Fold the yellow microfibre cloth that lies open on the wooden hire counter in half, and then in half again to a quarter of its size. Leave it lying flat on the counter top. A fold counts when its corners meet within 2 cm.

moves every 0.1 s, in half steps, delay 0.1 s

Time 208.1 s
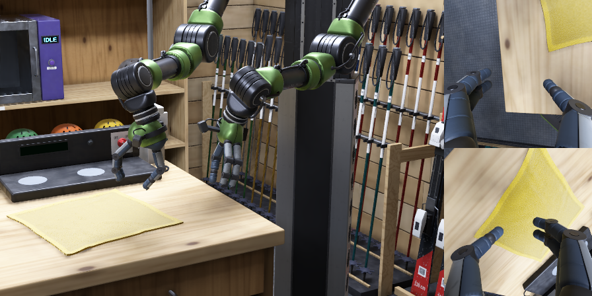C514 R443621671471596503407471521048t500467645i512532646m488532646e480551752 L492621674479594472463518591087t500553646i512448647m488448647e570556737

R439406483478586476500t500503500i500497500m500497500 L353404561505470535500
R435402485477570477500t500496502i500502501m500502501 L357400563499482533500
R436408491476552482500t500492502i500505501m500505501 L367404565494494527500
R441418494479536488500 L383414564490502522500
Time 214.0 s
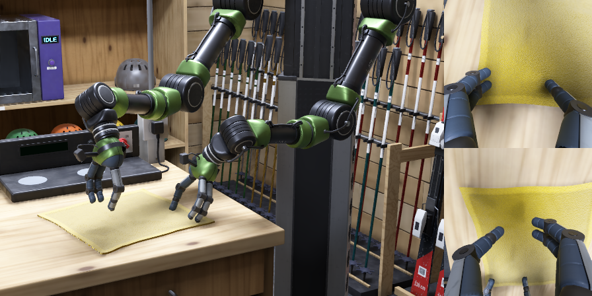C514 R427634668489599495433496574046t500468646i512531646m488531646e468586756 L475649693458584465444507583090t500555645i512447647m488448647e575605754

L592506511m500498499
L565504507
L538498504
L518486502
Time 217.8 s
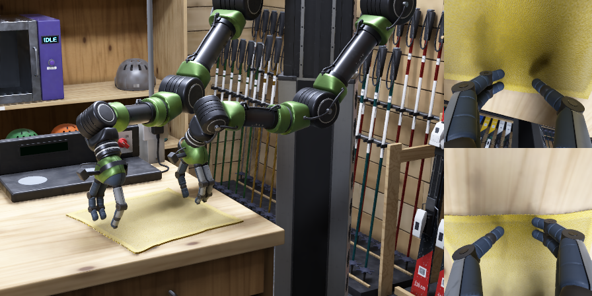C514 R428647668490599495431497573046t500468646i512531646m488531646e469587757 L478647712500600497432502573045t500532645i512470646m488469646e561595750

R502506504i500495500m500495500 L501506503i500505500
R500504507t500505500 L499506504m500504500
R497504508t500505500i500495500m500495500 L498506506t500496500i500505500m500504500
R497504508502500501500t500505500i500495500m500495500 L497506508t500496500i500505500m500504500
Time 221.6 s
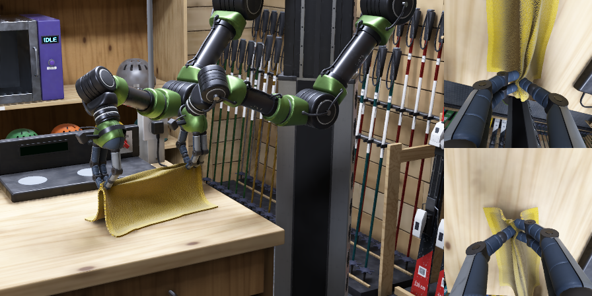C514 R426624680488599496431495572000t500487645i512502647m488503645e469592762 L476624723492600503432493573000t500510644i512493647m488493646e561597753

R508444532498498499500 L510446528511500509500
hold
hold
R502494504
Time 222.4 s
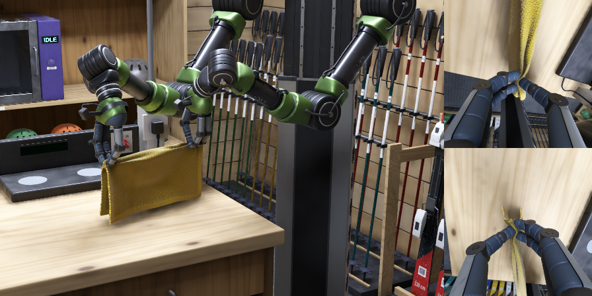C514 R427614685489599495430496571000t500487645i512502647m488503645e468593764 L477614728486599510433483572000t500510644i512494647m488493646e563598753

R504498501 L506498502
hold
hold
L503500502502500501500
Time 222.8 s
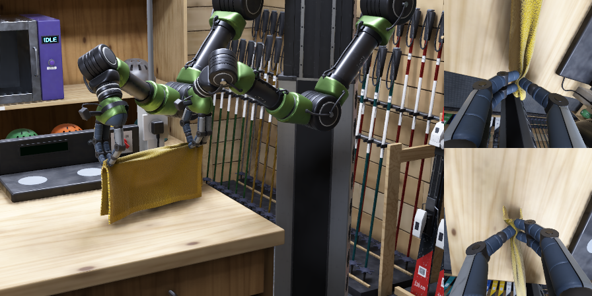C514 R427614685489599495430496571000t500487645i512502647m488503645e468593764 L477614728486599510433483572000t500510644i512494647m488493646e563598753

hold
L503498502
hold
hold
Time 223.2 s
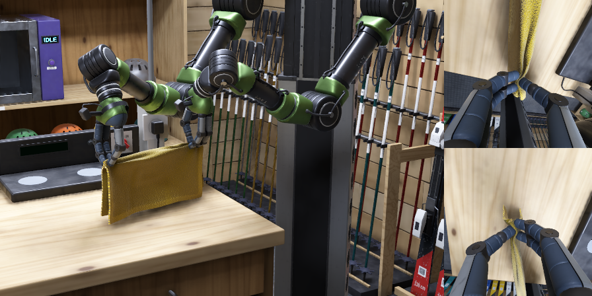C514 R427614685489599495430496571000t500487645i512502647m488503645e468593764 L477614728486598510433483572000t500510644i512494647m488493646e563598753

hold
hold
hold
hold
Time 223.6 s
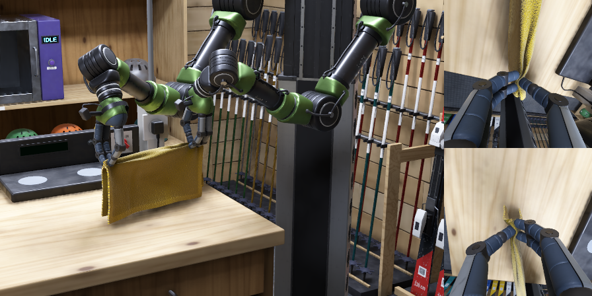C514 R427614685489599495430496571000t500487645i512502647m488503645e468593764 L477614728486598510433483572000t500510644i512494647m488493646e563598753

R514510490 L514512490502500501500
R526524476497500501500 L527526475502500504500
R541534457 L543536457506500506500
R551536445497498501500 L554538445507498507500
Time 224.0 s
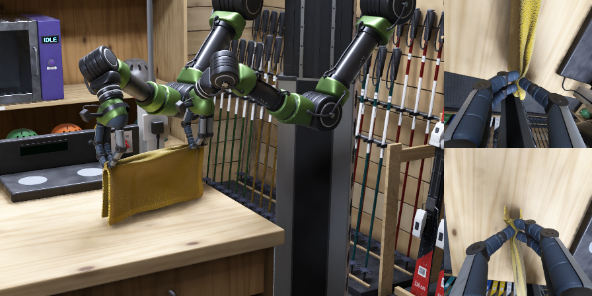C514 R428615684489599495430496571000t500487645i512502647m488503645e469593764 L478615727485598511433482572000t500510644i512494647m488493646e564598753

R559538436 L561540437509498508500
R563542434498498499500 L563544434509498508500
R564554432497498498500 L564556432511498509500
R564564432496498499500 L566566431511498509500
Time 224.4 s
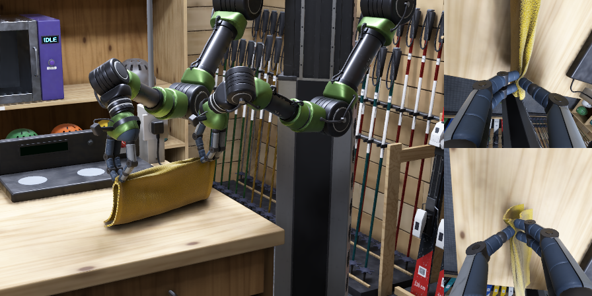C514 R435621676489599494430497571000t500487645i512502647m488503645e473593760 L485621719482597514433477571000t500510645i512494647m488493646e571601750

R564572432496496499500 L566574431511498512500
R563576434496496499500 L566578434511498512500
R558576438 L561578437509498511500
R554576445496498499500 L555576443509500508500
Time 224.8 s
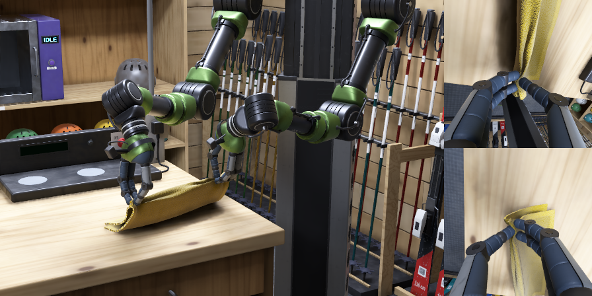C514 R446633663490599492428499570000t500487645i512502647m488503645e477591756 L496633706475595521434468568000t500510645i512494647m488493646e578603746

R546568453 L547570452507500507500
R537558462t500524488i500481489m500484492 L538560461i500519490m500516492
R526538476t500514493i500492494m500494496 L527538475502498504500t500487493i500509495m500507496
R516518487t500496498i500513499m500514500 L517520485t500507499i500490499m500489500
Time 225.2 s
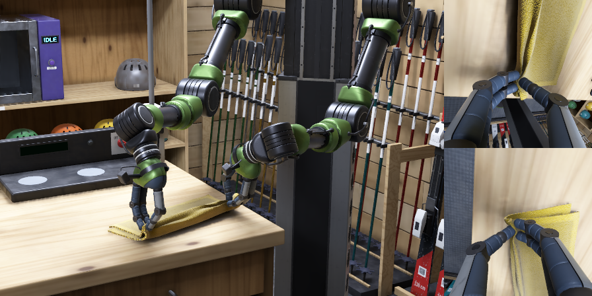C514 R453645654491599491428500569000t500487645i512502647m488502645e480588752 L504645697471592525435462566000t500510645i512494647m488493646e582603742

R512504493t500482500i500527500m500522501 L512506493t500520501i500477500m500480501
R508498496t500479501i500526500m500523501 L509500497500500500500t500523501i500475500m500476501
R509498497i500520500m500520501 L508498496t500517501
R508496496t500494501i500509500m500511501 L509496494t500507500i500492500m500492500
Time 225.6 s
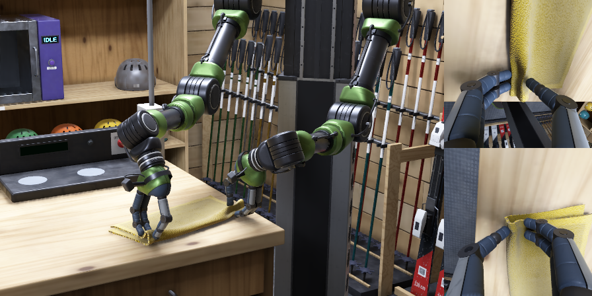C514 R455647652491599490428500569023t500478645i512518647m488517646e481586750 L506647695470592525435461566024t500522645i512481646m488481646e583603741

R509492494m500505500 L509492494t500501500i500498500
R509486494 L509488494
R509478494 L508480496
R509470497 L508470496
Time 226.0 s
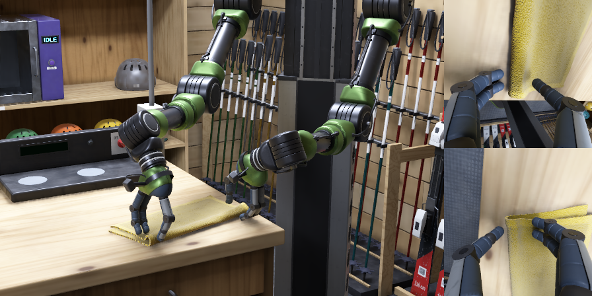C514 R456647651491599490428500569046t500468646i512531646m488531647e481585749 L507647694470592525435461566046t500532645i512469646m488469647e583602740

R507454497 L508456496
R508446498 L507446497
R506454499 L504456498
hold
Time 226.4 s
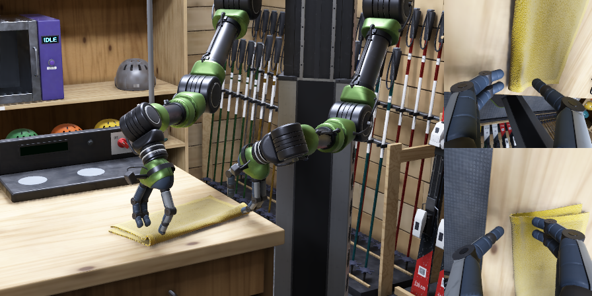C514 R457641650491599490428500569046t500468646i512531647m488531646e481585749 L508641693470592525435461566046t500532645i512469646m488469647e583602740

hold
L502496501
hold
hold
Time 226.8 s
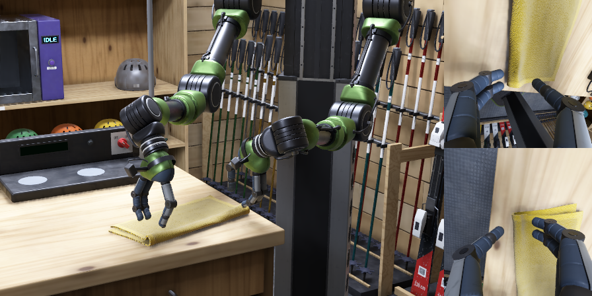C514 R458638649491599490428500569046t500468646i512531647m488531646e481584748 L508638692470592525435461566046t500532645i512469646m488469647e583601739

hold
R482504517497484501500t500496500i500504500m500504500
R458510530496466502500t500492500i500509500m500509500
R436518546493450503500i500508500
R425518551493444503500
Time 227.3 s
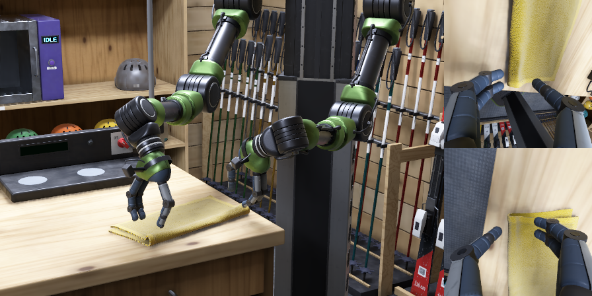C514 R454639652491599488421500561057t500463646i512536647m488536646e480585749 L508638692470592525435461566046t500532645i512469646m488469647e583601739

R428518550493444503500m500502500
R438514543494450501500
R460510531497466501500t500499500
hold
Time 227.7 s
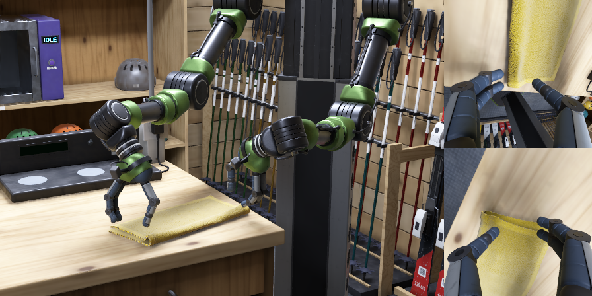C514 R443642659494598482407501536062t500460646i512539646m488539646e472583751 L508638692470592525435461566046t500532645i512469646m488469647e583601739

hold
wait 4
R501498503
hold
R501498503
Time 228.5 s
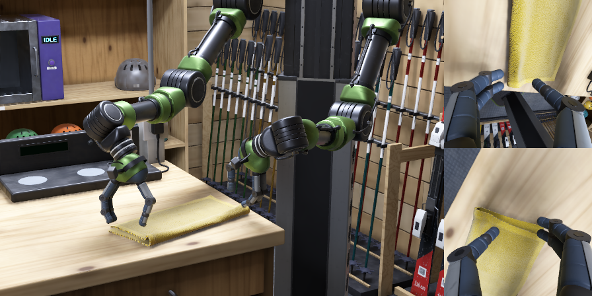C514 R441643660495598482405501531063t500459646i512539646m488539646e470581751 L508638692470592525435461566046t500532645i512469646m488469647e583601739

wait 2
R502510504496500502500
R504524505492500504500
R503536507489500505500
R504538505488500507500
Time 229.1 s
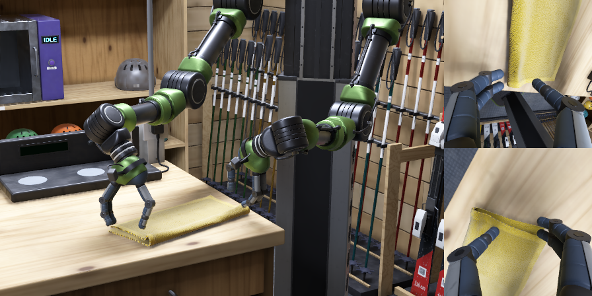C514 R441645661494598480405501531063t500459646i512539646m488539646e470582752 L508638692470592525435461566046t500532645i512469646m488469647e583601739

R502526504
Rt500498500i500502500m500502500
R504504501499504502500
R507504500500508500500t500496499i500504500m500505500
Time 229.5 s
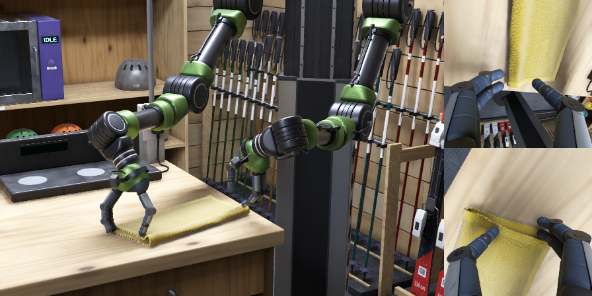C514 R441649661492597476405500531064t500459646i512540647m488540646e472586755 L508638693470592525435461566046t500532645i512469646m488469647e583601739

R508502498500510500500t500495499
R508502498500510500500t500494500i500503500m500506501
R507502497500510500500t500493500i500503500m500507500
R507502497500510500500m500507500
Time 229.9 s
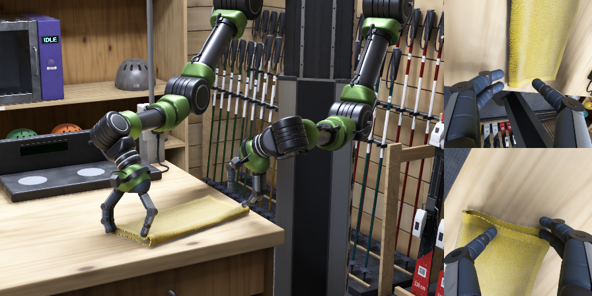C514 R441649660490597476407499536071t500455645i512544647m488543646e473587755 L508638692470592525435461566046t500532645i512469646m488469647e583601739

Rt500495500m500506500
R504502501
hold
hold
R503496502t500498500
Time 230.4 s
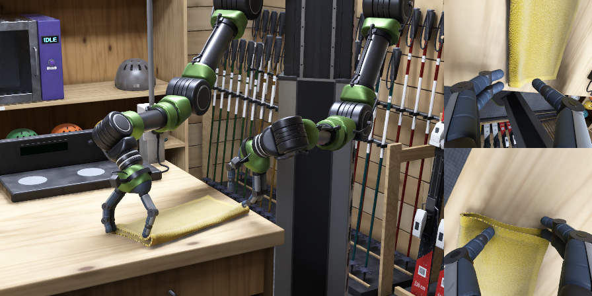C514 R442649659489597476408499539077t500452645i512545647m488546646e473588755 L508638692470592525435461566046t500532645i512469646m488469647e583601739

R503488502t500499500m500504501
R503476502
R503460502
R503444502t500500501i500499500
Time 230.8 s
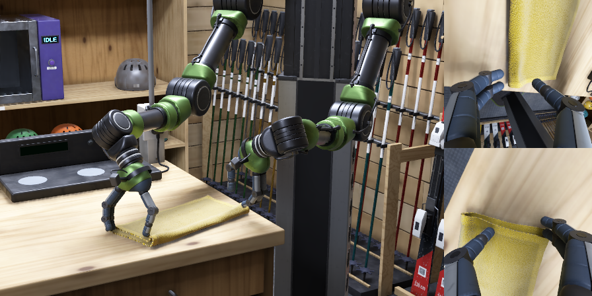C514 R442647659489597477408499539079t500451645i512545647m488550647e474588755 L508638692470592525435461566046t500532645i512469646m488469647e583601739

R502436504t500505500i500496500m500497499
R502448504t500510500i500493500m500493500
Rt500500499i500499500m500501500
Rt500498500i500504500m500499500
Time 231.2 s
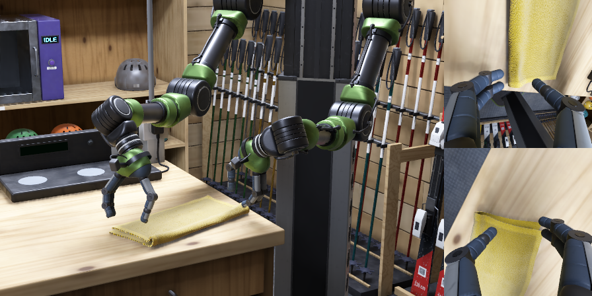C514 R442639660489597476408499539069t500457645i512541647m488546647e474588756 L508638692470592525435461566046t500532645i512469646m488469647e583601739

Rt500496500
hold
hold
R504512501500496500500t500505500i500495500m500495500
R504530501500490500500
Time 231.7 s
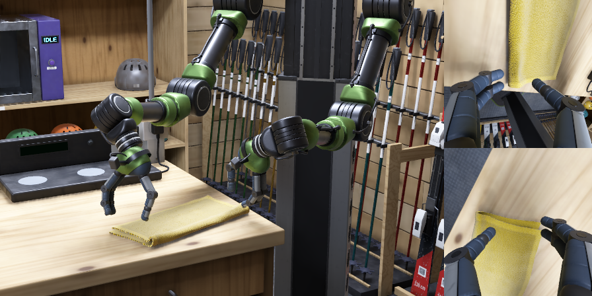C514 R442638660490597477408500539076t500453645i512545647m488546647e474588755 L508638692470592525435461566046t500532645i512469646m488469647e583601739

R506544499499486502500t500505500i500495500m500495500
R506548499497486501500i500498500m500498500
R504544498497488501500t500507500i500495500m500495500
R504538501497490501500t500501500i500499500m500499500
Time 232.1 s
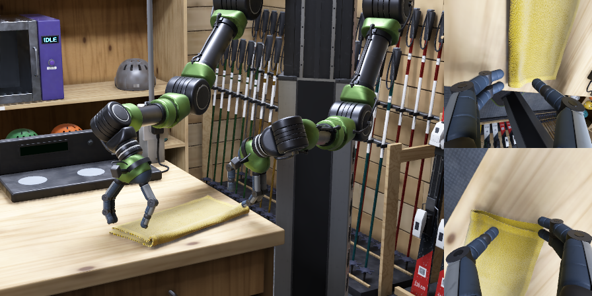C514 R442644659491597476406499534065t500458645i512541647m488541647e473587755 L508638692470592525435461566046t500532645i512469646m488469647e583601739

R503524502499492502500t500499500m500499500
R503512502t500495500i500503500m500503500
R504504501500502500500i500503500
R506502499500506500500t500495500i500504500m500504500
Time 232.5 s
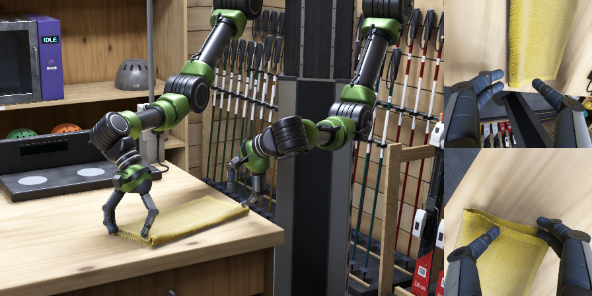C514 R442649659492596474404499529062t500460645i512539647m488539647e472586754 L508638692470592525435461566046t500532645i512469646m488469647e583601739

R507502497500510500500t500494500m500505500
R507502497500510500500t500494500i500503500m500506500 L502498501
R507502497500510500500t500493500i500504500m500508500
R508500496500510500500t500493500m500508500
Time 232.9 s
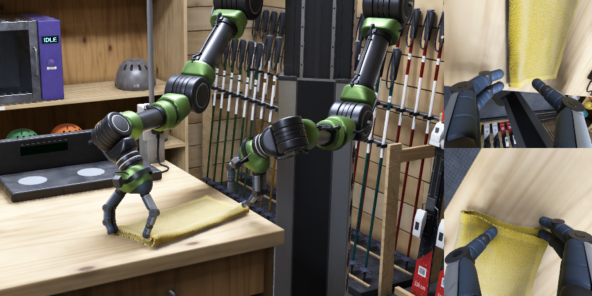C514 R442649658491596475406499533070t500456645i512543647m488542646e473586754 L508638692470592525435461566046t500532645i512469646m488469647e583601739

R508500496500510500500t500492500i500504500m500510500
R507500497500510500500t500493500m500510500
R506502499
hold
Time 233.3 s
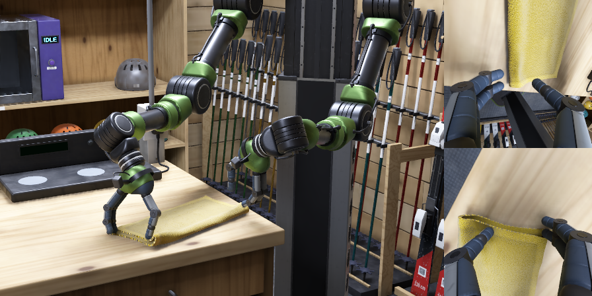C514 R443649657489596475407499538082t500449645i512547647m488549647e474587754 L508638692470592525435461566046t500532645i512469646m488469647e583601739

Rt500502500i500498500m500499500
R503500502t500507500i500495500m500495500
R503494502t500512500i500492500m500491500
R503488502i500493500m500491500
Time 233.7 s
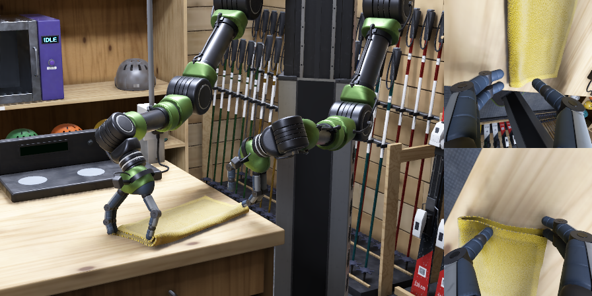C514 R443649657489596475408499539081t500450645i512546647m488549646e474587754 L508638693470592525435461566046t500532645i512469646m488469647e583601739

R502472504i500494500m500493500
R502456504t500504500i500495500m500494500
R502436504t500503500i500496500
R503426502t500496500i500505500m500503500
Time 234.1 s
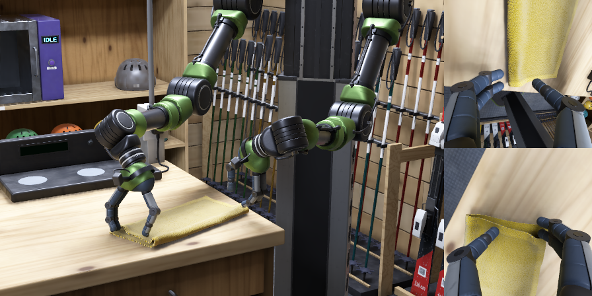C514 R443646657489596475408499539062t500460645i512538647m488540646e474588754 L508638692470592525435461566046t500532645i512469646m488469647e583601739

R503440502t500490500i500511500m500509500
Rt500491500m500509500
hold
R502494501
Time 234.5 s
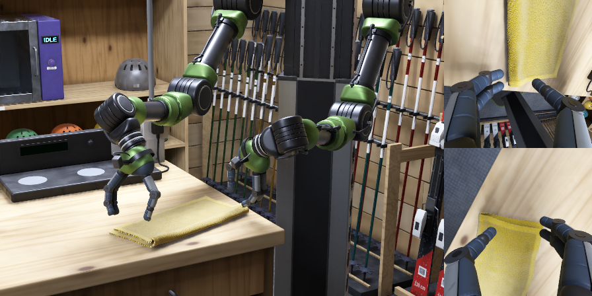C514 R443637657489596475408499539076t500453646i512545647m488545647e474588754 L508638693470592525435461566046t500532645i512469646m488469647e583601739

hold
hold
R503506507497480515500t500508500i500492500m500491500 L494508494481516504500
R504512512492458530500t500512500i500488500m500488500 L484516484459534511500
R502518518487430549500t500512500i500488500m500488500 L470522473435558519500
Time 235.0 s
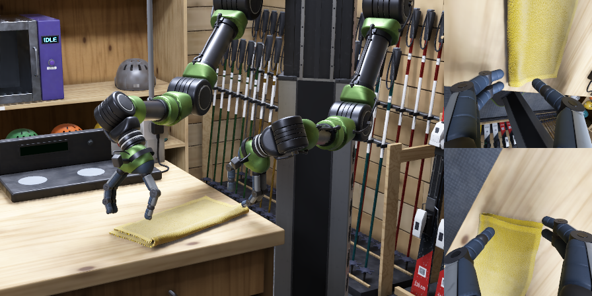C514 R443637657488596475407498538076t500453646i512546647m488546647e475588754 L508638692470592524436462567046t500532645i512469646m488469647e583601739

R500516522482410560500t500503500i500498500m500498500 L461522464418574525500
R500508522480398566500t500507499i500495499m500494499 L457516459410586531500
R500498522480392566500t500503500i500496500m500497500 L456506458408594533500
R503488521479390563500t500505500i500495500m500495500 L459496461411600532500
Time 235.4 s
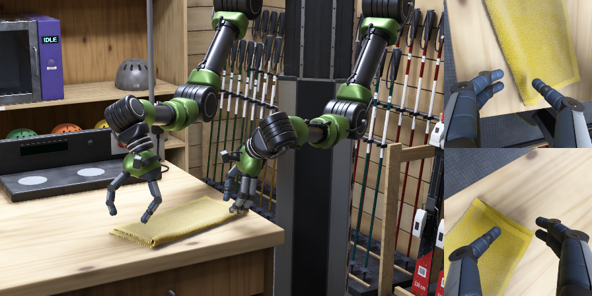C514 R443639659476589462403476504057t500463646i512537647m488537647e479594759 L503642687465593502463483591046t500532645i512469646m488469647e580600740

R503482521482390560500t500504500i500497500 L460486466416602533500
R508476524482390555500t500513497i500491498m500490498 L465480474420604530500
R513472528483390554500t500503500i500497500m500498500 L469476482422606530500
R518468531484388552500t500497501i500500501m500501501 L475474491425610526500
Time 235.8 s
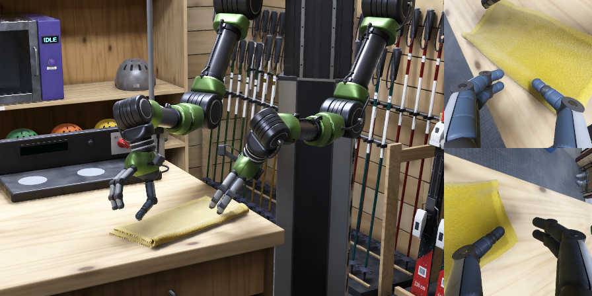C514 R443637662480574435436440452042t500471645i512531646m488530646e482601766 L495641680440579484520534592046t500532645i512469646m488469647e578600740

R524468536485388550500i500503501 L479472498428612524500
R530468542488386550500 L485474504429616520500
R535470545490384551500 L492476509430618518500
R539474550493382550500 L497480512431620514500
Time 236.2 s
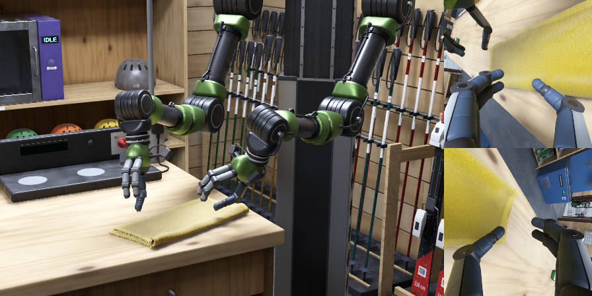C514 R446632667504565424492425435045t500469646i512531647m488531647e483604771 L490636679423564497556569546046t500532645i512469646m488469647e576598739

R542474552493382550500 L502482516431622509500
R543478555494382552500 L504484515431622502500
R542480557496382553500 L507486512432622498500
R539484557498382557500 L504486505431620495500
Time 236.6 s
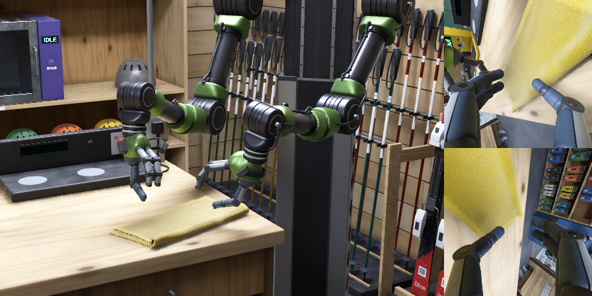C514 R453628674533567434551429453045t500468646i512531647m488531647e484607774 L489634681426563525558578476046t500532645i512469646m488469647e574596738

R535484555500382558500 L501484498431620492500
R534488549500384560500 L496482492430620487500
R533486544502384562500 L488476485429618484500
R529484536502386566500 L477466477427616480500
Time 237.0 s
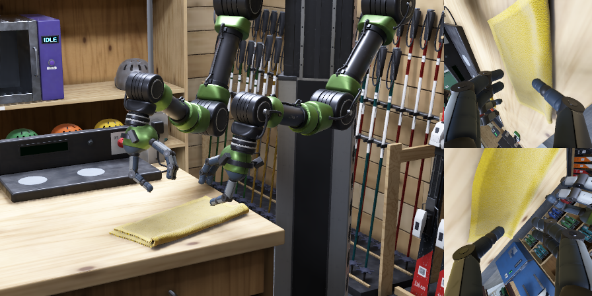C514 R459626683545580460587451500045t500468646i512531647m488531647e486608776 L490632681451578540525556421046t500532645i512469646m488469647e570593737

R525482527502388566500 L463458473425612479500
R520480516501398563500 L454452472428602478500
R518480509501412556500 L450452474436588481500
R514484504499440540500 L463464483456558487500
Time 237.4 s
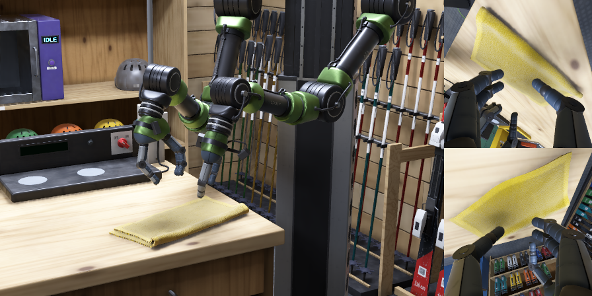C514 R463624689530594485582482554045t500468646i512531647m488531647e491609776 L485627677482595525472520406046t500532645i512469646m488469647e562587738

L479478491476532493500
hold
R502498501501496503500
hold
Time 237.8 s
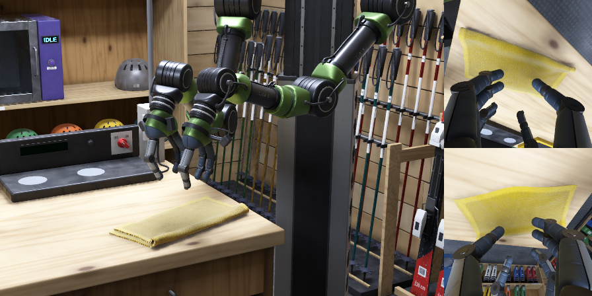C514 R464622689516598491568495574045t500468646i512531647m488531647e493610777 L480622674492599509449504414046t500532645i512469646m488469647e558585739

R502498501
hold
R503502502 L503502502
R503516502e499516497 L503514502e499516497
